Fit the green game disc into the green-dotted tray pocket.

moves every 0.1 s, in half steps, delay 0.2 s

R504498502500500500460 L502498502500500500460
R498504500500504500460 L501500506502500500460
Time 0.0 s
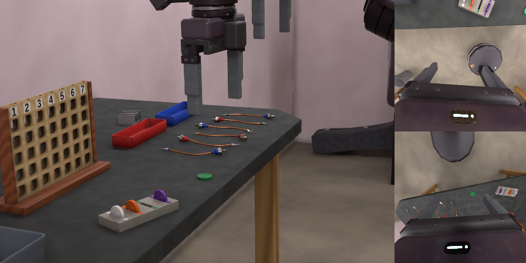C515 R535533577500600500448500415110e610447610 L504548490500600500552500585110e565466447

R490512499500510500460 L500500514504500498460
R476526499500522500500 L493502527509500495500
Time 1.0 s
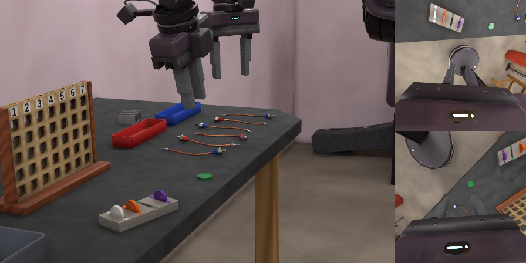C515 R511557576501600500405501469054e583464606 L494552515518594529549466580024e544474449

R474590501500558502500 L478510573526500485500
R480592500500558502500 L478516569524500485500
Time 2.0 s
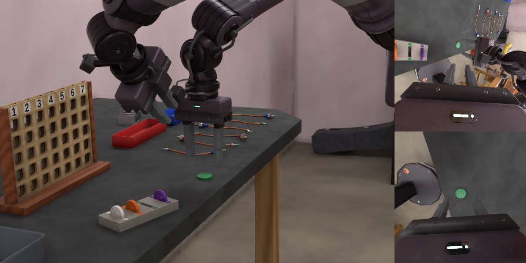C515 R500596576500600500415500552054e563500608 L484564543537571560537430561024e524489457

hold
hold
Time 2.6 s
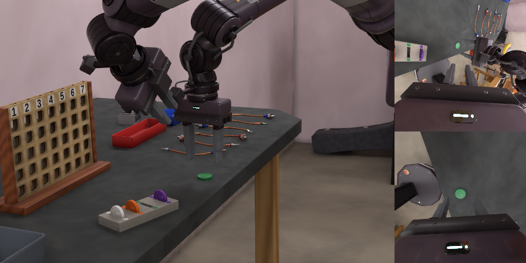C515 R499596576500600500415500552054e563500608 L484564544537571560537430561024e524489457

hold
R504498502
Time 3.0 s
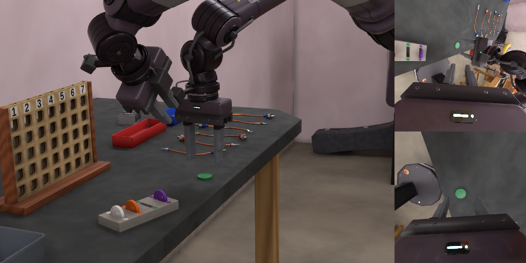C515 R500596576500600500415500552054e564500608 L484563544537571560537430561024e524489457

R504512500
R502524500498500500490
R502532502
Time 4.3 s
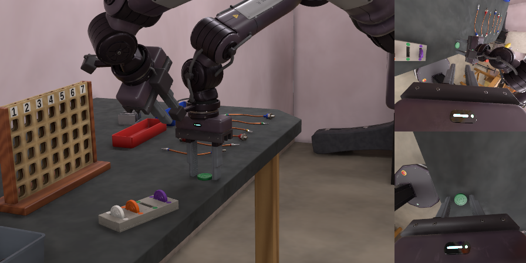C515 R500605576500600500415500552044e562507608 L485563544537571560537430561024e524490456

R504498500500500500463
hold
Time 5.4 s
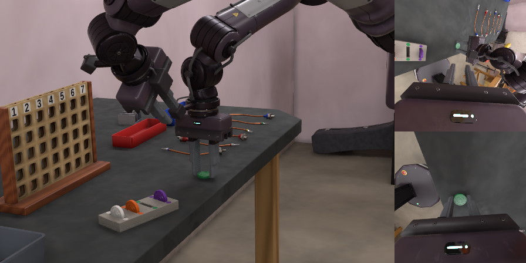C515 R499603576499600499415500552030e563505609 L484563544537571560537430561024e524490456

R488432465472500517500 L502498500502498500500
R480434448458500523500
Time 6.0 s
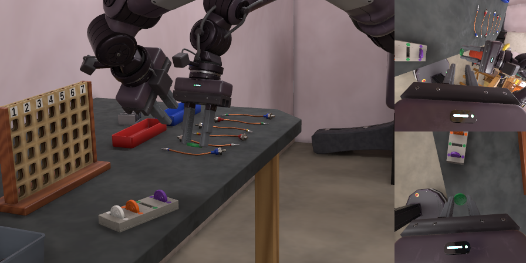C515 R493582561477589462415500552030e570503631 L484564544537570561537429560024e524490456

R483456458464500520500
R491472473478500515500 L502498500
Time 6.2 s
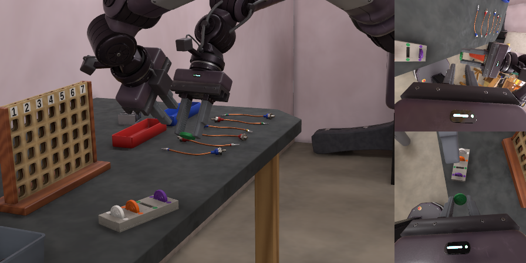C515 R490575555468579448415500552030e573507636 L484564544537570561537429560024e524490456

R496486486489500507500
hold
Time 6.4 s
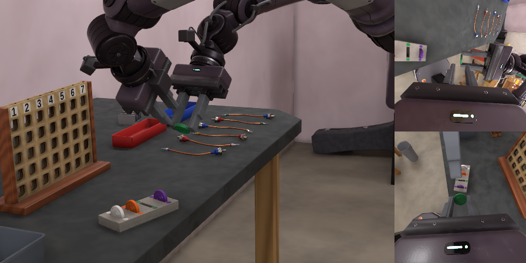C515 R489572551464572441415500552030e574510639 L484564544537570561537429560024e524490456

hold
hold
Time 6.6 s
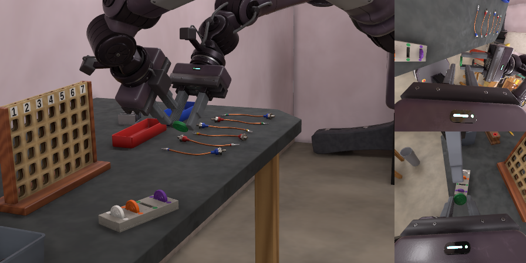C515 R488571551463571440415500552030e574511639 L484564544537570561537429560024e524490456

hold
L507504507
L512512515500500500492
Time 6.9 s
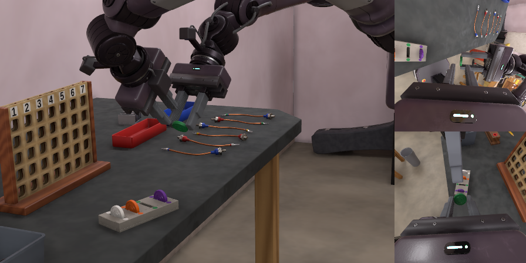C515 R488572551463571440415500552030e574511639 L484564544537570561537429560024e524490456

L517522522e487500512
L519526528
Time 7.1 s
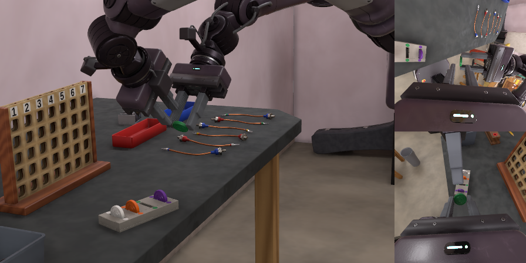C515 R488572551463571440415500552030e574511639 L485565545537570561537429560024e523491457

L519522524
L514516517
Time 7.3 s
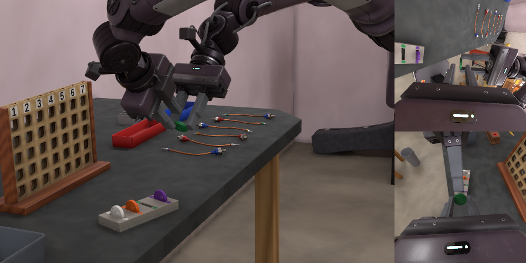C515 R488571551463571440415500552030e574510639 L487568548537570561537429560024e522491458

L507506509
hold
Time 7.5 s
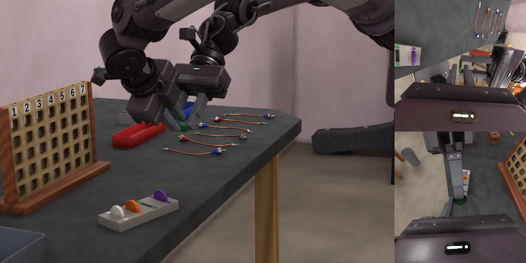C515 R488572551463571440415500552030e574510639 L488570550537570561537429560016e521491458

hold
L504498500500500500484
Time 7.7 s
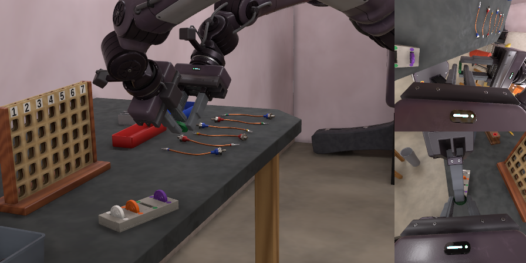C515 R488572551463571440415500552030e574510639 L488571551537570561537429560016e521492459

hold
hold
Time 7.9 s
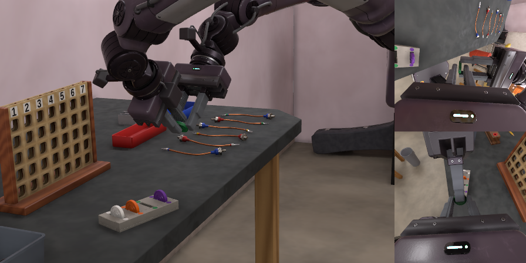C515 R488572551463571440415500552030e574510639 L488571550537570561536429560006e521492458

hold
hold
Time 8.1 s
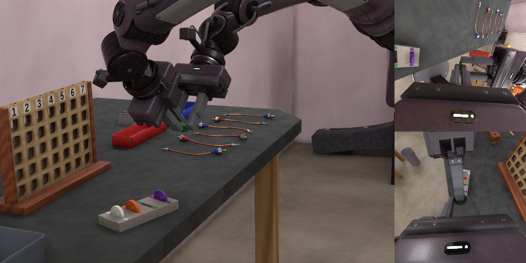C515 R489572551463571440415500552030e574510639 L488571551537570561536429560005e521492458

hold
R502498502500500500517
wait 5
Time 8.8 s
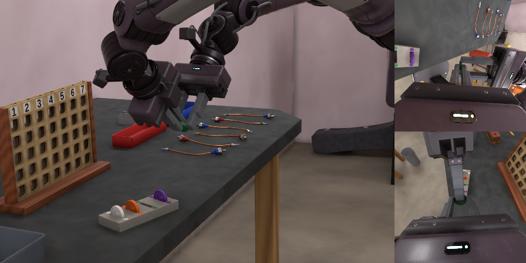C515 R488572551463571440415500552043e574510639 L488571551537570561536429560005e521492458

R506494503 L502498500498500502500
R511486509 L502498498
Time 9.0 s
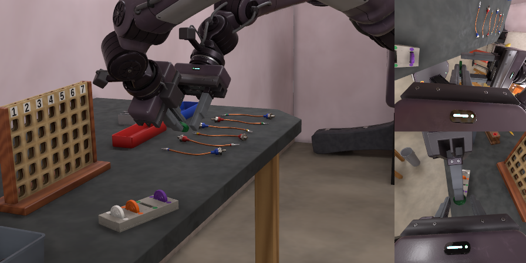C515 R488572551463571440415500552047e574510639 L488571551537570561536429560005e521492458

R517472522 L497504490493502505500
R524458535 L488512479481506512500
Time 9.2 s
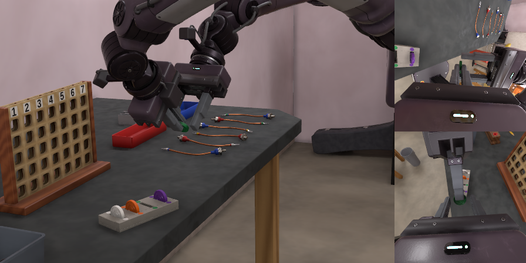C515 R489571551463571440415500552047e575510640 L488571550537571560537430561005e521491459

R529448545 L478520466468510522500
R532446547 L471528455459514529500
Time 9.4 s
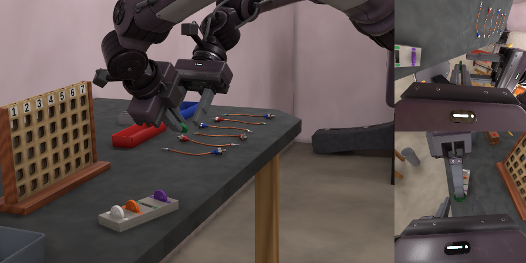C515 R491567554463571440415500552047e577507644 L487572549536574557539433563005e521488461

R527454539 L466530448453516533500
R519470526500500500500 L461532444454516535500
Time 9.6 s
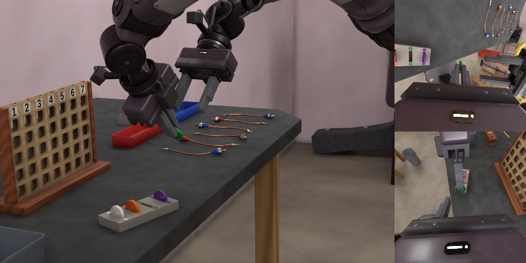C515 R494562559463571440415500552047e582505648 L484574545531584545548446569005e520482467

R512480513 L464534446456516535500e489472562
L468536451461514533500e483498542
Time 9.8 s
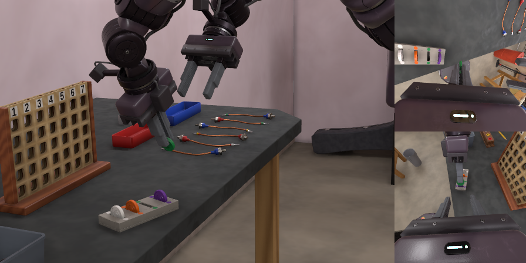C515 R496557563463571440415500552047e584503650 L480578539521594528558465573005e520476475

L476536463471512525500e481514526
L487538477482508516500e477526513
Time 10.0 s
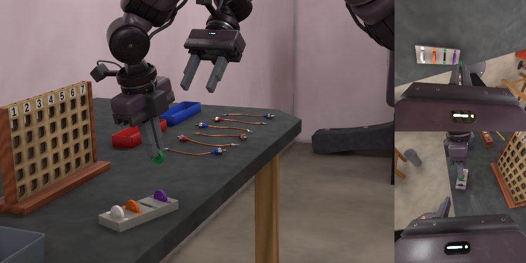C515 R497556565463570440415500553047e585502651 L476582533510599512566485574005e519475479

L497532490e481526506
L502522498498500504500e487518506
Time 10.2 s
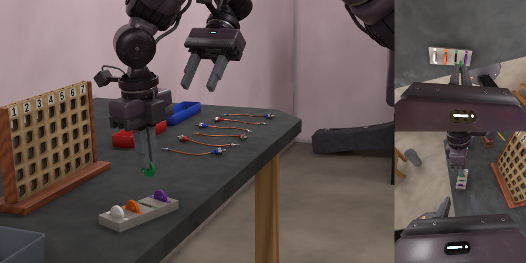C515 R497556564463571440415500552047e585502651 L473586529502600502570497572005e517478480

L504512502
R504498502
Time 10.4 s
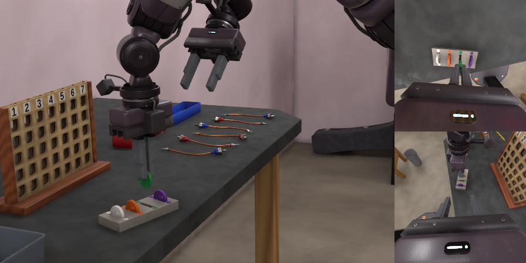C515 R497556564463571440415500552047e585502651 L472590529500600500570500571005e515480480

hold
L502498500
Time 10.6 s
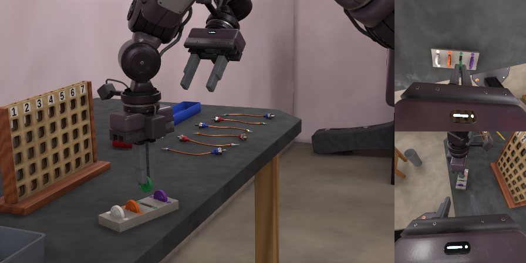C515 R497556564463571440415500552047e585502651 L472591529499600500570501571005e515480480

hold
hold
hold
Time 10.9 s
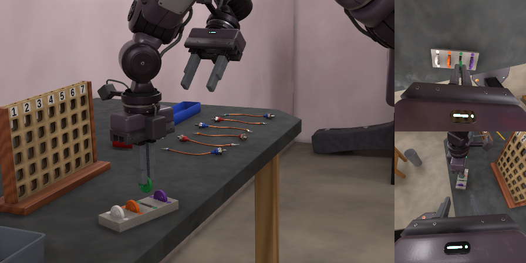C515 R497556564463571440415500552047e585502651 L472591529499600500570500571005e515480480

L504502500
L504508500500500498500
L502510500
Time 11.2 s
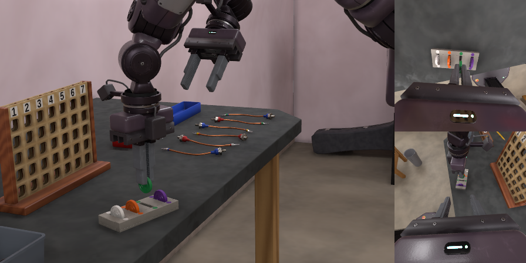C515 R497556564463571440415500552047e585502651 L472591529499600500570500571005e515480480

L500508502
L502508502498498500500
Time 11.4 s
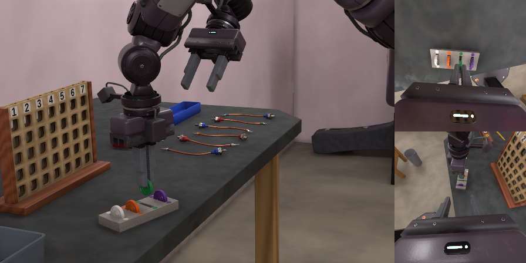C515 R497556564463571440415500552047e585502651 L472593529500600500570500571005e514481480

L504508500
L502508500
